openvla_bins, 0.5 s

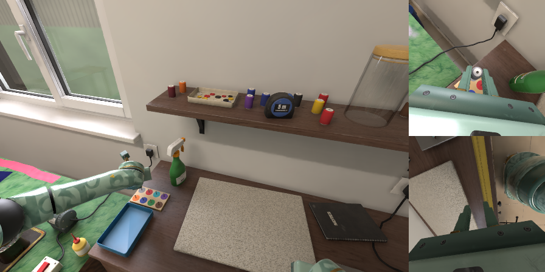R 199 371 416, 6 67 74, -29 72 -63, 29. L -277 176 770, -23 25 94, 94 -18 28, 23. Base. Head 18 34. Camera 1476, 0 -83 -56

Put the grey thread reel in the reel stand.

128 128 128 128 128 128 67 128 137 137 128 128 128 40 128 128 128 128 128
